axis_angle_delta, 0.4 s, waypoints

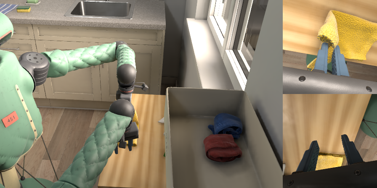R 606 20 113, -4 13 -99, -83 -56 -4, 44. L 531 268 90, 1 -4 -100, 26 -96 4, 9. Camera 897 -751 933, -23 79 -56, 96 29 3

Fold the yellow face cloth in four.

right position: 0.0 0.0 0.0
left position: 1.2 -5.0 -0.5; rotation: 0.76 0.06 -0.64 1.4; gripper: 0.5
